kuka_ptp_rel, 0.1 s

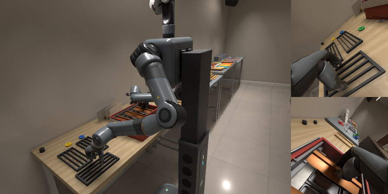R joints -6 1 -32 95 -39 -108 114, 403 -201 105, 0 -6 -100, 0 -100 6, 8, tips 16 35 124, 25 59 125, 6 59 124, -14 43 56. L joints -46 26 2 117 30 -34 -7, 279 402 53, 0 0 -100, -100 1 0, 56, tips 16 -11 124, 27 -83 125, 6 -83 125, -13 -40 67. Torso joints 875. Base. Camera -381 810 656, 57 -75 -33, -81 -58 -6

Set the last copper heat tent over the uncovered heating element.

R: PTP_REL {A1 -0.03, A2 0.00, A3 0.00, A4 0.39, A5 -0.09, A6 -0.26, A7 -0.24}
R: GRIP(9.7)
R: SET_thumb({thumb_x 0.0, thumb_y -0.9, thumb_z 0.3})
R: SET_middle({middle_x 0.0, middle_y 1.3, middle_z 0.3})
L: PTP_REL {A1 0.75, A2 -0.21, A3 -0.54, A4 -1.65, A5 -0.18, A6 0.98, A7 -0.54}
